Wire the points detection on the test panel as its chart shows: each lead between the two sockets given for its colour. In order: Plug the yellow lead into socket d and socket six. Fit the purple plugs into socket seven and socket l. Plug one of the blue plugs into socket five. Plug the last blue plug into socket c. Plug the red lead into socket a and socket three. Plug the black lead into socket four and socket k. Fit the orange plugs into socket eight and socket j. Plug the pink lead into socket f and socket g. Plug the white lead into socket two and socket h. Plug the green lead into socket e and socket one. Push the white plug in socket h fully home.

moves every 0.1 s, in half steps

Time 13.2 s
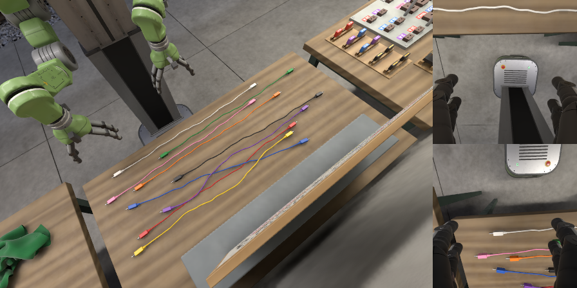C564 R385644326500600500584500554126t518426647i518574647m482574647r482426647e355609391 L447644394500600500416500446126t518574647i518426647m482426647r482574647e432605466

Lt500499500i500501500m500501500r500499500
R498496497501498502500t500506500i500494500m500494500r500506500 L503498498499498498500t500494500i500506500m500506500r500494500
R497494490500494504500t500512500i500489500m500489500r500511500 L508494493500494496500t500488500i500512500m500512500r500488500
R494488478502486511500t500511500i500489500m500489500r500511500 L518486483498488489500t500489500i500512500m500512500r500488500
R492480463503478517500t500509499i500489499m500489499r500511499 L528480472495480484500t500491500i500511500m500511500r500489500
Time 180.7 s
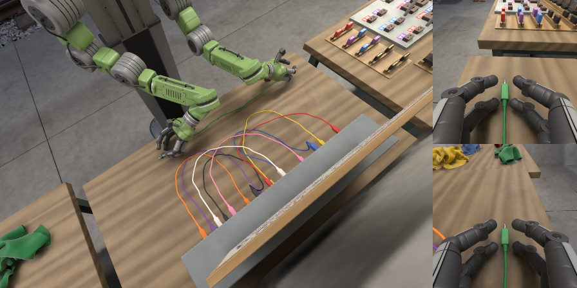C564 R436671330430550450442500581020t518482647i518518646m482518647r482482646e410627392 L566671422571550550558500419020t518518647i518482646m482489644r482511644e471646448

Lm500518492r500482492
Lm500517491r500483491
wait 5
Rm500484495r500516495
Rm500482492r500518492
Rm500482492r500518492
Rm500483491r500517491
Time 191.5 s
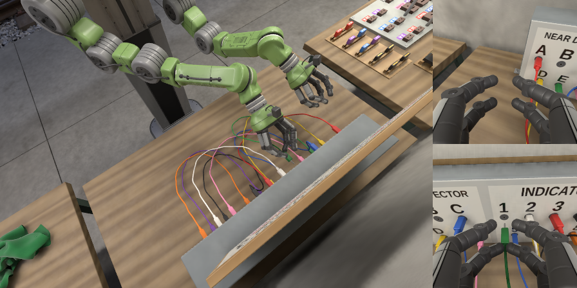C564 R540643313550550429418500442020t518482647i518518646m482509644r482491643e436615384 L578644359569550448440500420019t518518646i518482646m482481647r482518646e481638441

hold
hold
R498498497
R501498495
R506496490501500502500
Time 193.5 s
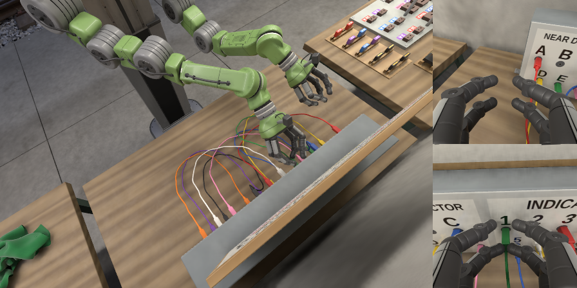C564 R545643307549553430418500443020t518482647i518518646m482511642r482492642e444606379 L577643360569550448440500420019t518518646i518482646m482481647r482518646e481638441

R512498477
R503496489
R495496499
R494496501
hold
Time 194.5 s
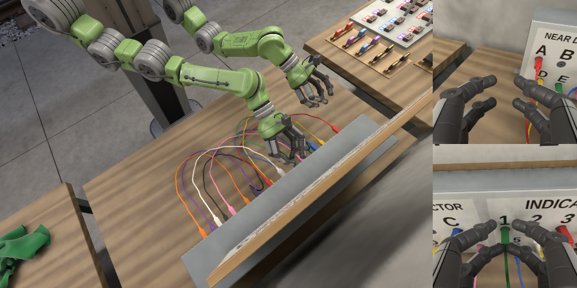C564 R545643307550551430418500442020t518482647i518518646m482509643r482491643e442609380 L578643359569550448440500420026t518521646i518479646m482479647r482521647e481638441

Rt500498500i500502500m500502500 Lt500514500i500485500m500485500r500515500
Rt500497500i500503500m500503500r500497500
Rt500497500i500504500m500503500r500497500
Rt500495500i500506500m500508501r500491501 Lm500498500r500502500
Rt500491500i500511500m500516503r500483503
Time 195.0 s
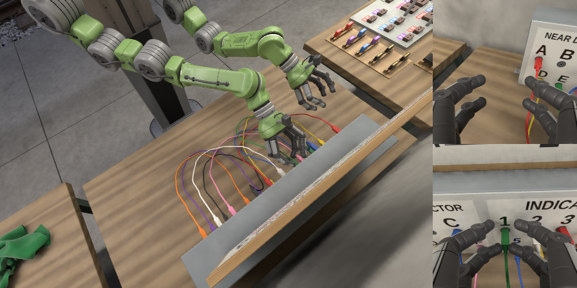C564 R545643306550551430418500442027t518478647i518521646m482513643r482488643e442609380 L578644359569550448440500420054t518535646i518465646m482465647r482535646e481638441

Rt500486499i500515500m500521503r500479503
Ri500511500r500483502
Rm500511501r500489501
Rt500499500
R495498503
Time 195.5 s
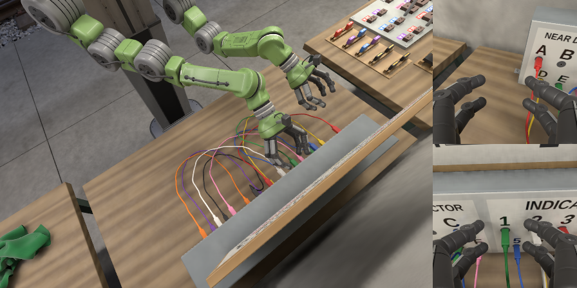C564 R545643307550551430418500442054t518464646i518535646m482534646r482466646e442609380 L578643359569550448440500420054t518535646i518465646m482465647r482535647e481638441

R490496511 L495494503
R483494522 L492488507
R469486542 L489480513
R456482559 L485474518
R446474569 L482468520
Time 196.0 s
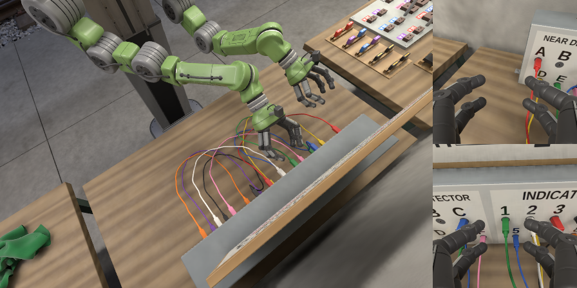C564 R540641314550551430418500442054t518465646i518535646m482535646r482465646e435614385 L576640361569550448440500420054t518535646i518465646m482465647r482535647e480638443

R443470573 L482468520
R446468569 L483472519
R452472565 L487476517
R465478546 L491482512
R476484530 L493488509
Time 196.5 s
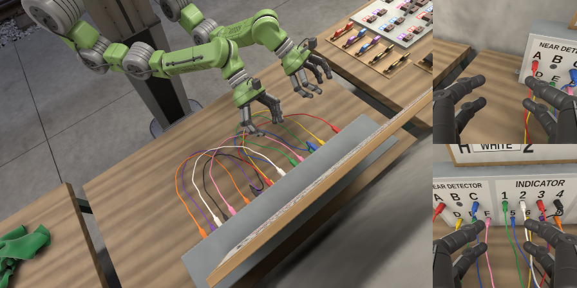C564 R528634331550551430419501442054t518465646i518535646m482535646r482465646e423620394 L573634366569550448440500420054t518535646i518465646m482465647r482535647e478637445

R488490514
hold
hold
hold
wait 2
L496496500
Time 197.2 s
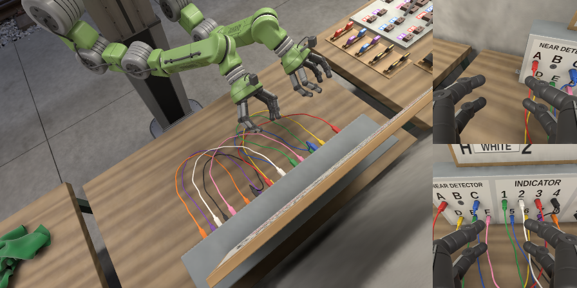C564 R526633332550551430418500442054t518465646i518535646m482535646r482465646e422620395 L573634366569550448440500420054t518535646i518465646m482465647r482535647e478637445

L496496500
hold
hold
R487498494t500505500i500495500m500495500r500505500
R475498485t500511500i500489500m500489500r500511500
R456500468t500512500i500488500m500488500r500512500
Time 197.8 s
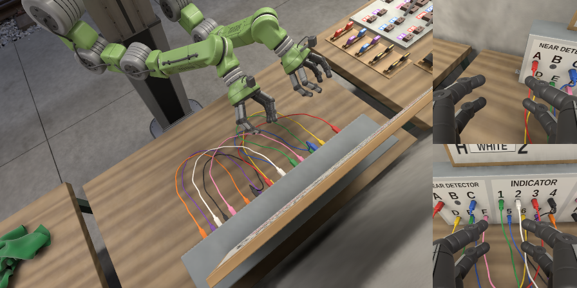C564 R524633330550551430418500442041t518472647i518529647m482529646r482471646e421620395 L573633366569550448440500420054t518535646i518465646m482465647r482535647e478637445

R439498455t500512500i500488500m500488500r500511500
R428500445t500503499i500495499m500495499r500504499
R425498440t500514495i500479493m500479493r500520493
R425498435t500503500i500497500m500497500r500503500
R428500433r500501502
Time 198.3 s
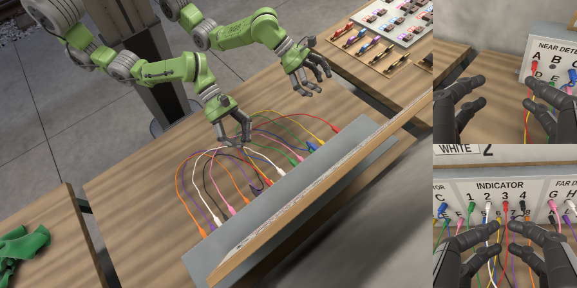C564 R506633315550551430419501442012t518485645i518513644m482513644r482486644e409624392 L572633366569550448440500420054t518535646i518465646m482465647r482535647e478637445

R430500432t500505499i500492498m500492498r500508498
R432500431t500498501i500503501m500503501r500498501
R432498428497500499500i500503501m500503501r500497501
R434500427m500507503r500493503
R436502426
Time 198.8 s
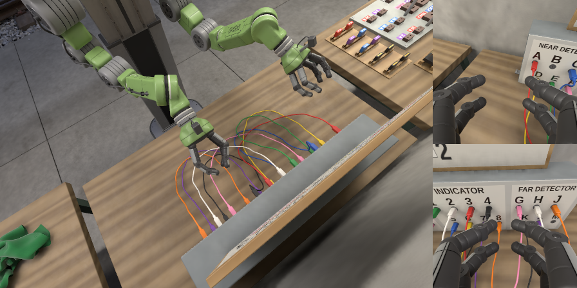C564 R489634297550550430419500442019t518482646i518517646m482517646r482483646e401626388 L572633366569550448440500420054t518535646i518465646m482465647r482535647e478637445

R440504426
R449510421
R461516418
R486522420
R508526426
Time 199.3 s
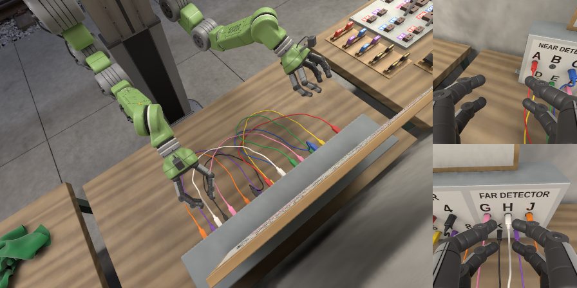C564 R480638276550550430419500442019t518482646i518518646m482518647r482482647e400626379 L572633366569550448440500420054t518535646i518465646m482465647r482535647e478637445

R518520448
R514512469
R508504490
hold
hold
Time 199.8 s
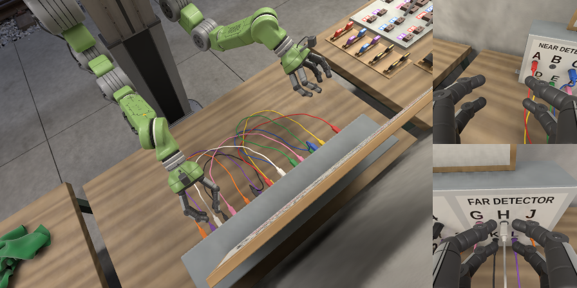C564 R483640270550550430419500442019t518482646i518518646m482518647r482482647e404625373 L572633366569550448440500420054t518535646i518465646m482465647r482535647e478637445

hold
hold
hold
hold
R501498502
hold
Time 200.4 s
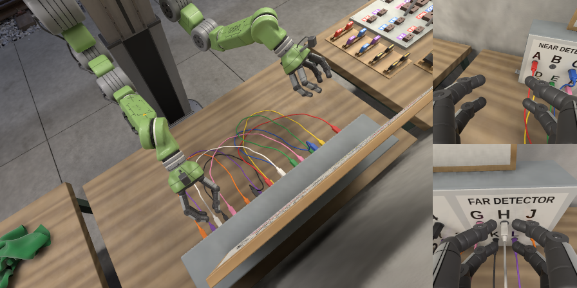C564 R483640270550550430419500442019t518482646i518518646m482518647r482482647e404625373 L572633366569550448440500420054t518535646i518465646m482465647r482535647e478637445

R498500501
hold
hold
R501498497
R505500492
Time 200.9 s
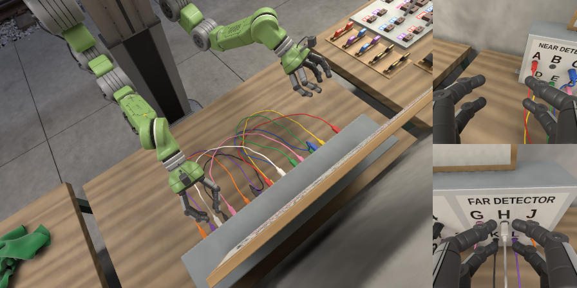C564 R484641270550550430419500442019t518482646i518518646m482518647r482482647e404625373 L572633366569550448440500420054t518535646i518465646m482465647r482535647e478637445

R509506488
R511510484
R509512488
R503510494
hold
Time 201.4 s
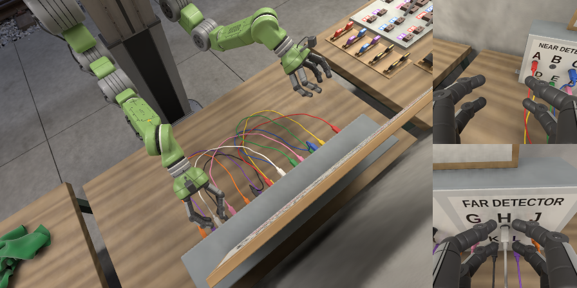C564 R486644266550550430419500442019t518482646i518518646m482518647r482482647e406624370 L573633366569550448440500420054t518535646i518465646m482465647r482535647e478637445

hold
hold
hold
hold
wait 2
Rm500483494r500518493
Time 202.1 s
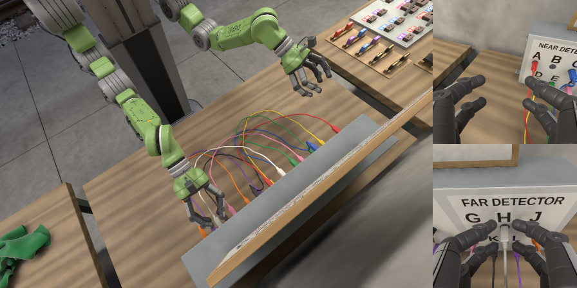C564 R486644266550550430419500442019t518482646i518518646m482518647r482482647e406624370 L572633366569550448440500420054t518535646i518465646m482465647r482535647e478637445

Rm500482492
Rm500482492r500518492
Rm500483491r500517491
Rm500483491
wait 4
R502498496
R506498490
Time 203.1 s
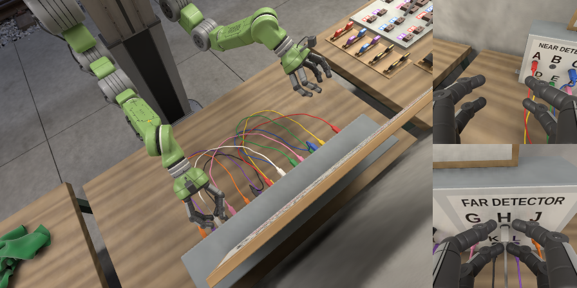C564 R486644266550550430419500442020t518482646i518518646m482509644r482491644e406624370 L572633366569550448440500420054t518535646i518465646m482465647r482535647e478637445

R510498485e511484484
R511500480
R513498479
R515498477
hold
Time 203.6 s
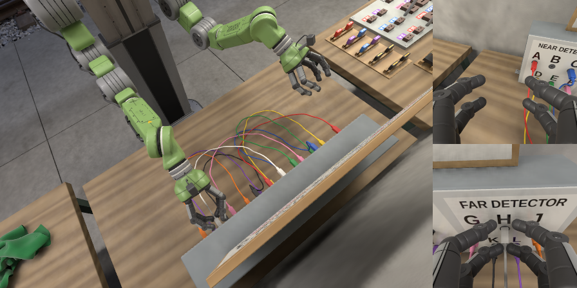C564 R487644265550552430418500442020t518482646i518518646m482509642r482491642e408621367 L572633367569550448440500420054t518535646i518465646m482465647r482535647e478636445

R511498480
R502496492
R495496503
R494496506
hold
